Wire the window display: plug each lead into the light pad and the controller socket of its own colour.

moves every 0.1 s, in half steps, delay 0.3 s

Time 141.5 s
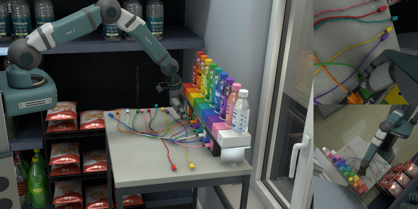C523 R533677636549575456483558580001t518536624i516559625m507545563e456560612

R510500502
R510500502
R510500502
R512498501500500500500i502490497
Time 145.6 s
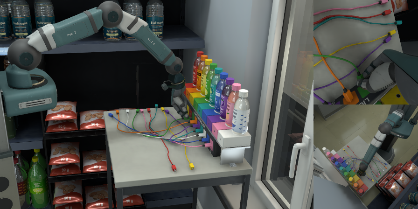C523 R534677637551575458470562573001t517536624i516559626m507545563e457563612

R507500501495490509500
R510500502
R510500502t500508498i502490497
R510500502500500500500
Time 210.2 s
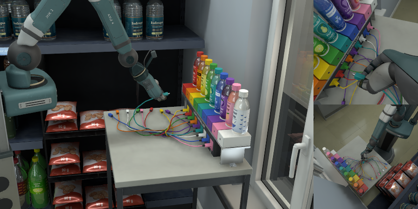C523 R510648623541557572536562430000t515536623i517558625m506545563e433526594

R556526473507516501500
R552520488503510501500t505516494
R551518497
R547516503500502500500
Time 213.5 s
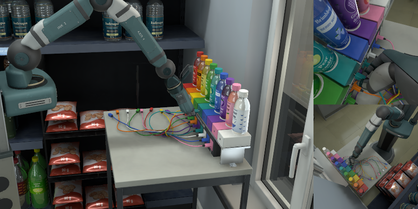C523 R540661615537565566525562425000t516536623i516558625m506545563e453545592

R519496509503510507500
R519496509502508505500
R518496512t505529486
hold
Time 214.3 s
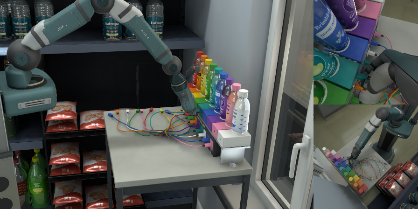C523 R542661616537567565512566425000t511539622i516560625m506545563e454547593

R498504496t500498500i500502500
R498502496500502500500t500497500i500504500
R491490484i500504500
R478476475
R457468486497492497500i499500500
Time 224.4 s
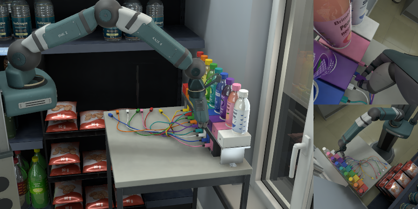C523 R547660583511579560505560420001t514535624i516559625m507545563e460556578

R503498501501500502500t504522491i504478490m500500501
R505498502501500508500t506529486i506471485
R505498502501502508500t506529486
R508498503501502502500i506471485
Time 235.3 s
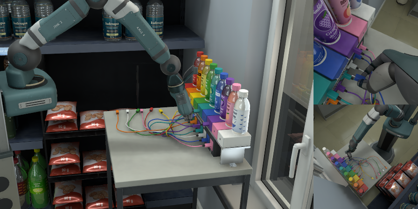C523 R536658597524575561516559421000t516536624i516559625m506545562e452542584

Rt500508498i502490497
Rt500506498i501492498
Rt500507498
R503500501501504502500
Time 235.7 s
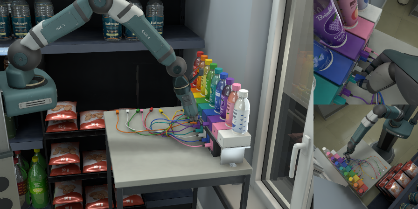C523 R541660598524575562516559421001t516536624i516559625m506545562e454545584

R505500502502510510500
R508500503503516516500
R510502502504518518500
R510502502502514514500
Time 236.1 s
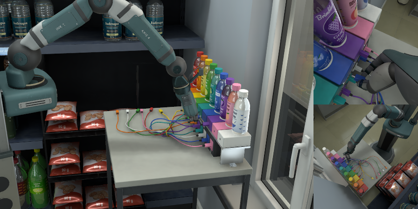C523 R541660598524575562515560421002t515535624i516559625m506545562e454545585

R510500502t500509498
R508500503t500508498
R510500502
hold
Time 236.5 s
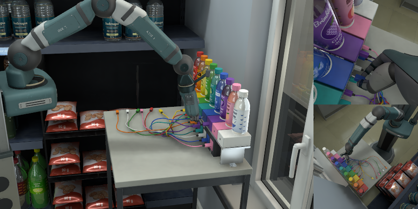C523 R542660598523576561500562422002t515535624i516559625m506545562e457549585

Rt501508497i502491496
R503500501t502510497i502489496
Rt503512496i502487495
Rt503514495i502485495
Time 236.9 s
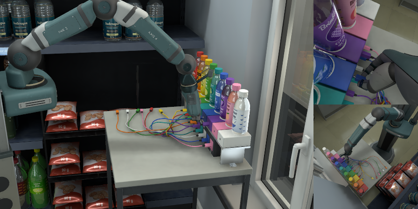C523 R544660599522576560499562422001t514536624i516559625m506545562e457551585

R503500501t504522491i504477490m500500501
R504500500500502500500t505530486i506470485
R505500502501502502500i506470484
R508498503500504504500t506529486i505469484
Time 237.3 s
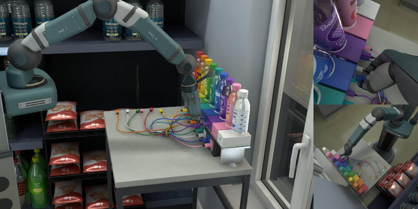C523 R544660599522576560499562422001t514536624i516559625m506545562e457551585

R509498505500504504500
R511498506500506504500
R514498507501508506500
R517496508501508506500
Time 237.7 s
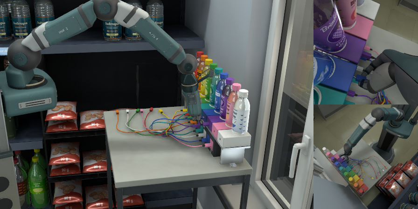C523 R544660599522577560497562422000t513537623i516558625m507545563e458552585

R519498509500506504500
R520498511500502500500
R517498510t511527487m500500499
hold
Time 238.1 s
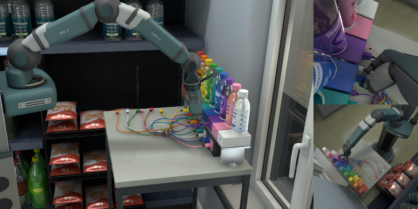C523 R545659599521578559490562422000t512538623i516559625m507545563e459554586

hold
R505502502t509520492i505475489
R499504498t503507498i501491497
R498504496t500499500i500501500
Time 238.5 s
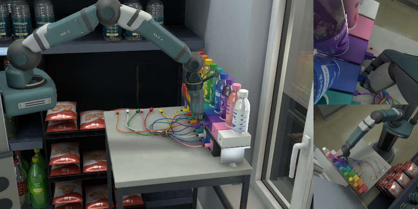C523 R547659600521578559488562423000t510540622i516560625m507545563e460556586

R498500496t500498500i500504500
R490486487499502498500t500496500i500505500
R479472481
R456466493500492496500
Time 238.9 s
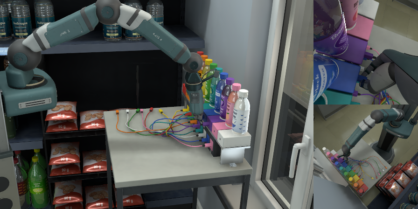C523 R547660599522578559489562423000t510537623i516560626m507545562e460555586

R436472518499480492500t502496501m500498504
R424480540497470488500t503496501m500500507
R424488551497466488500t504496501i500499500m500501508
R430496555497462488500m500500507
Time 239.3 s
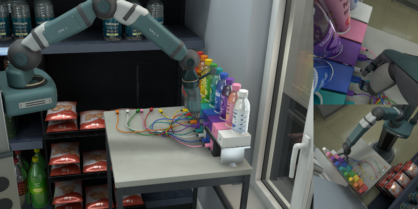C523 R542655597522577559491562422006t510534623i516565625m507545562e456548585

R437500554496462486500m500499505
R441502554496462486500m500499504
R445502553496462486500
R447504554496462486500
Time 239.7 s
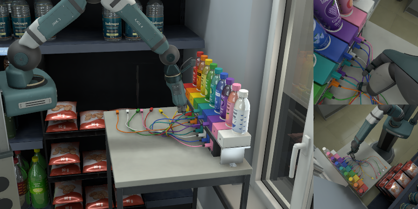C523 R527653606515577562514561422010t514530624i516565626m507544570e446536588

R449506553496464486500
R449506553496464486500
R451506552494464485500
R451506552494462485500
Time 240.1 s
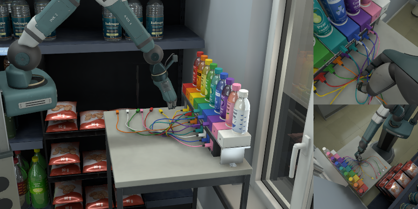C523 R515653617506578563541555427009t514530624i516564626m507543574e440531592

R452506554494462485500
R452506554495464485500
R453506551495464485500
R453508551495464485500
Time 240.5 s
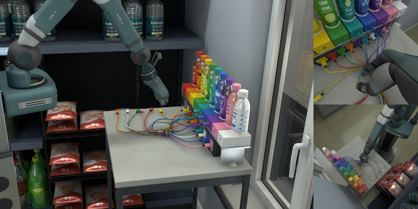C523 R505655627498580560564547439009t514530624i516564626m507543574e436528596

R453508551495464485500
R451510552495464485500
R451510552495464485500
R453514551495464485500
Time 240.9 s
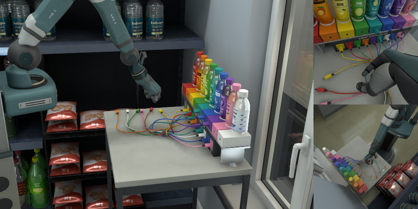C523 R495656637492583555582537456009t514530624i516564626m507543574e433527601

R452516550495466485500
R455516546495468485500
R456518544495470485500
R459524542496470486500
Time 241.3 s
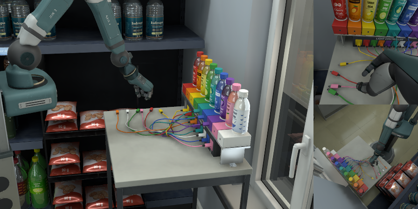C523 R485658647488586549594525478009t514530624i516564626m507543574e431527606

R459532542496472486500
R459548542498472486500
R459562540498474486500
R466558532497478488500
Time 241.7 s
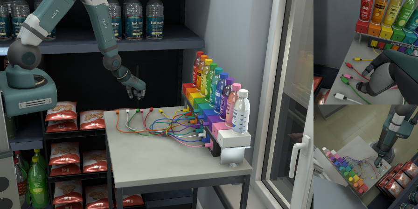C523 R477663655487589544599515499009t514530624i516564626m507543574e430530612

R476544524499484492500
R486522513500492496500
R493508505
hold
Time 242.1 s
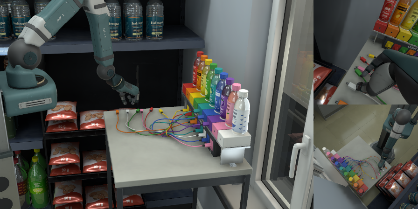C523 R469673662488591539598505517009t514530624i516564626m507543574e434539622

hold
R499508498504506500500
R501516497510510502500
R501524497512512501500
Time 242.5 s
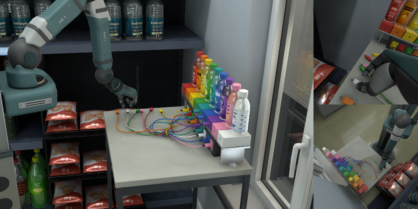C523 R467676664489591539598503521009t514530624i516564626m507543574e435542625

R502526499512512501500
R501530497507508501500
R499530498503504501500
R499520498
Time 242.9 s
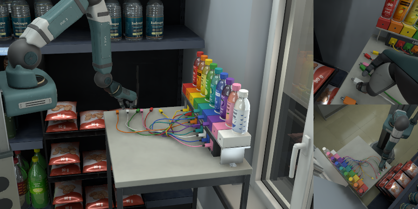C523 R468680664490589545599503515009t514530624i516564626m507543574e437545626

hold
hold
Rt501504500i500495500
hold
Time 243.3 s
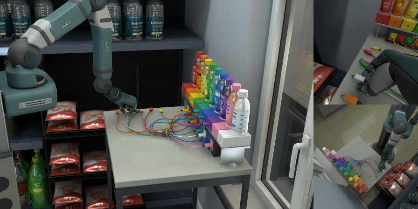C523 R468684664491587548599503512009t514530624i516564625m507543574e440551628

Ri500495500
Rt500503500i500494500
Rt500503500
Rt500502500i500496499
Rt501509497i502490496m500500498
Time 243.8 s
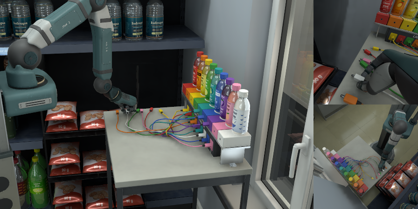C523 R468684664491587548599503512004t515533624i516560626m507543574e440551628

Rt502517494i503483493m500500497
R500498500t502519493i503482492
R501478493501504502500t501512496i502488495m500500497
R504454485502508505500t501510497i502490496m500500497
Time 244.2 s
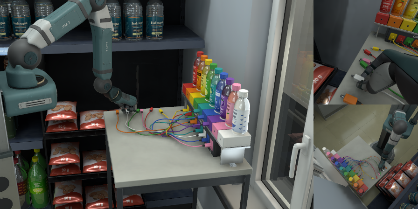C523 R468684663491587548599503512002t515533624i516558626m507543574e440551628

R507428471503514507500t500507498i501493498m500500497
R511414460502518510500m500500497
R522418440503526512500t501507498m500500497
R532432425504532514500t501509497i502490496m500500497
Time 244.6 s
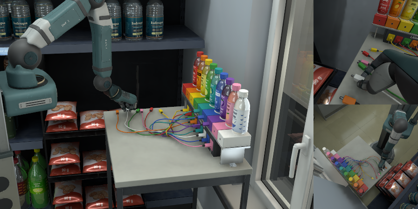C523 R468680662491587548599505509001t515534624i516557625m507544570e438547626

R538448413504536514500t501511496i502488495m500500497
R539458411503536512500t501513496i502487495m500500497
R541466410505538511500t502515495i503485494
R543470409505538511500t502517494i503484493m500501498
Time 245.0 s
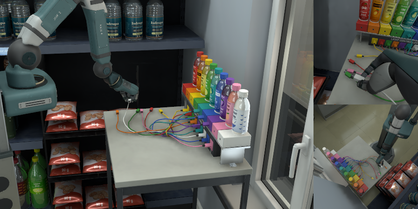C523 R472664651493585552599513492001t515534624i516558626m507544567e432531613

R544474406505538511500i503483493
R543474404504538509500t502517494
R544476406504538509500
R544478406504538509500
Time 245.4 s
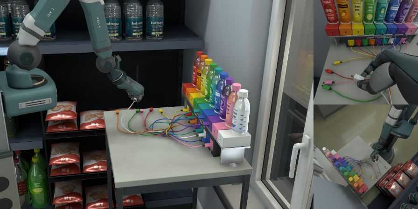C523 R479657636499583556593521471001t515535624i517557625m507544564e428524600

R545478404506538508500
R546480401506538508500
R550480399506536508500
R554484400506536508500
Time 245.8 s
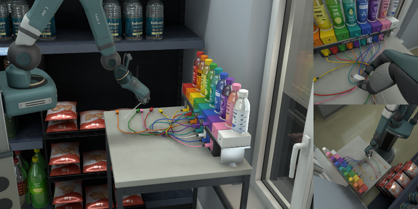C523 R489651616510581558579530446001t515535624i516557625m507545563e426521591

R556488399506536508500
R558492398508536508500
R560496399507534506500
R564504402507532506500
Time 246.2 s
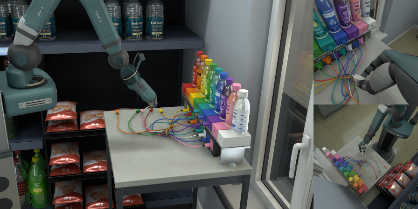C523 R499647597520579558560537429001t515535624i516557625m507545563e426520583

R570514406504528505500
R572522411504524505500
R574528415503522503500
R575530421505520502500
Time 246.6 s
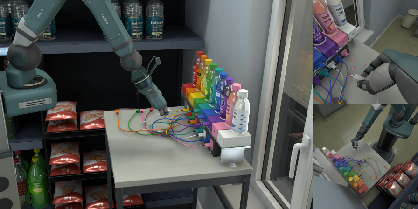C523 R512646577530577556539543419001t515535624i516557625m507545563e431523576

R572530431503518503500
R566526440503514501500
R557522455503510501500
R549518467
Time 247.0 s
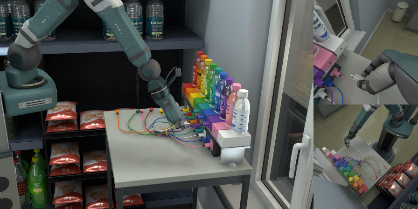C523 R527651561536577553524547415001t515535624i516557625m507545563e442532569

R547516483
R549516496
R547514503t503518493
R539512505500498500500
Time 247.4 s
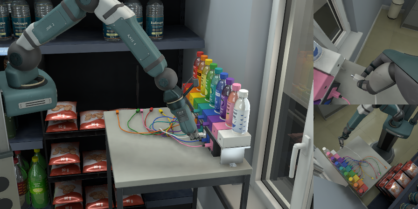C523 R540656552539576552517549415001t515535624i516557625m507545563e450542564

R523506503
Rt502515495i502485495
Rt502513495i502487495
Rt501507498i501492498
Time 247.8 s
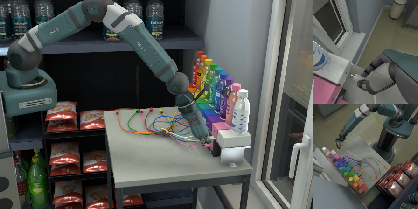C523 R549659551538576552518549415001t516535624i516557625m507545563e455549564

R502500499t501506498i501493497
R506500499501496506500
R511500500501494513500
R512502501500494511500i501493498
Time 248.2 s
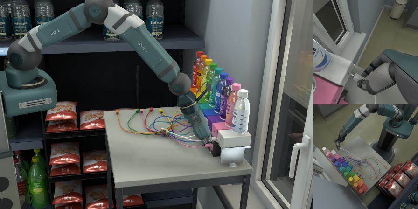C523 R550660552538576552518549415001t516535623i516557625m507545563e455550564

R512502501
R510500502
R510498502
Rt501509498i502490497
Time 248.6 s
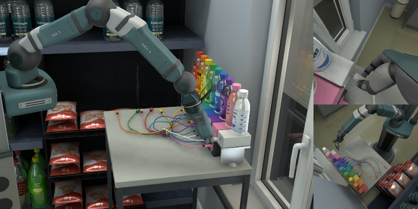C523 R552660552532578553517551415002t516534623i516558625m507545563e457553564

R507500501t501510497i502488496
Rt501513496i502486495
Rt502514495i502485494
R503500501500498500500t503520493i504480492
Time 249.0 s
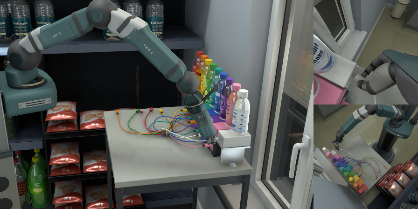C523 R553660552532578554518551416002t515535623i516558625m507545563e458554564

R505498502497490508500t504528487i506471485
R508496499497482512500t504529486i505470484
R512494501499486512500t504529487i502468483
R509498505501496508500
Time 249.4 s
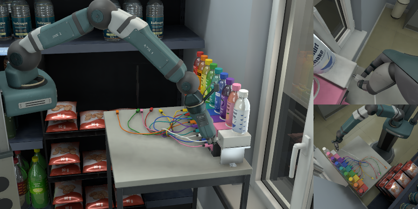C523 R553660552531578554518551416001t515535623i517558625m507545563e458554564

R510498507502504505500
R514498507504508505500
R517498508504510505500
R517498510505510507500t508528487i506468483
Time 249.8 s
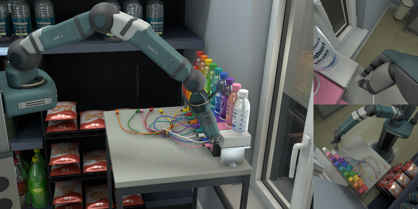C523 R554660552521581555520551417000t514537623i517558625m507545563e460558564

R518496512505510507500
R519498513504508505500
R519500513502504504500t507527487
hold
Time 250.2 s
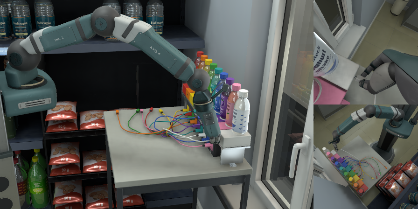C523 R555659552521580556512555417000t512538623i516558626m507545563e461561564

R514502511499500498500
hold
hold
R512500512499502498500
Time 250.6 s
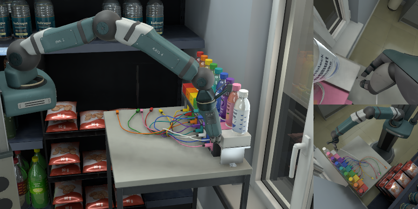C523 R556659552520580557507557418000t509538622i516559626m507545563e462564564

R510502513501510493500
R507502516502518486500
R509502516501516488500
R510500513
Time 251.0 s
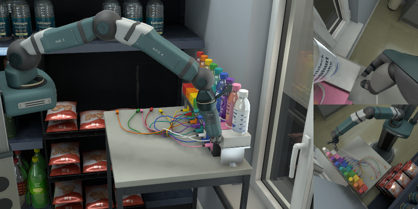C523 R556659552521580557506557418000t508539622i516559626m507545563e462564564

R511500510500504500500
R514500511501502502500
R515498513501502502500
R515498513501504502500
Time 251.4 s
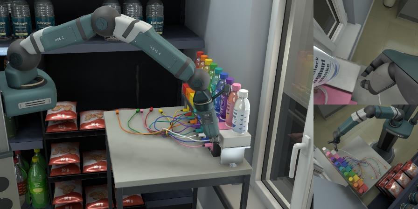C523 R557659553531578555502558418000t508539622i516559626m507545563e461560564

R517500514501504502500
R517498514501504502500
R518500516
hold
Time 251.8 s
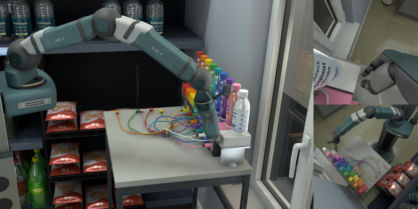C523 R557659553530578555498559419000t508540622i516559626m507545563e462562564

hold
hold
R505502511t506513496i503482493
R497502508499500498500t501500500i500499500
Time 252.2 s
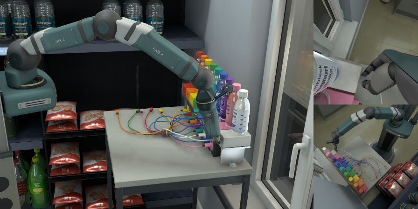C523 R558659553530578555495559420000t506541621i515560626m507545563e462563565

R497502508t500498500i500502500
R496500506t500496500i500503500
R489486494500502500500t502492501i500503499m500500502
R475470487499502498500t506492503m500497504
R454466505498496496500t507493503i500500499m500499507
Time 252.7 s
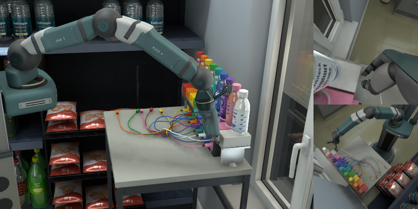C523 R557659554530578555496559419000t506540621i515563626m507545563e462562565

R437472535498488495500t506496502i500499499m500500504
R424482560495480493500t504498501i500499500m499500503
R419488575494474492500m499500502
R416494583494470492500
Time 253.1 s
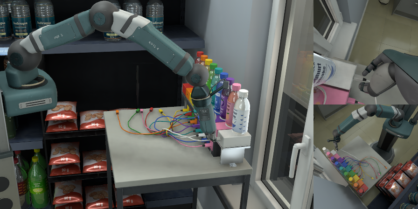C523 R553655553531577555497559419008t511532623i515566626m507543567e458554565

R419498588494468492500t501499500i500499500m500500502
R420502590491466491500m500500502
R420504592493464488500m500500502
R423506593493462488500m500500502
